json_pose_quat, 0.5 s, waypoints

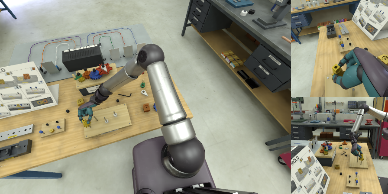R 357 442 109, -66 23 -72, 33 94 0, 9, tips 16 30 124, 16 63 125, 6 44 63, -10 43 56, -22 42 51. Base. Camera 11 143 836, 53 -9 -85, -17 -99 0
{"arm": {"position": [0.357, 0.442, 0.109], "rotation": [0.371, -0.155, -0.914, -0.064], "gripper": 0.009, "thumb": [0.016, 0.030, 0.124], "index": [0.016, 0.063, 0.125], "middle": [0.006, 0.044, 0.063], "ring": [-0.010, 0.043, 0.056], "little": [-0.022, 0.042, 0.051]}, "base": [0.000, 0.000, 0.000]}

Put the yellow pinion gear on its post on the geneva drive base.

{"arm": {"position": [0.358, 0.442, 0.095], "gripper": 0.000, "thumb": [0.017, 0.044, 0.120], "index": [0.018, 0.050, 0.121], "middle": [0.006, 0.045, 0.063], "ring": [-0.010, 0.043, 0.055], "little": [-0.021, 0.042, 0.051]}}
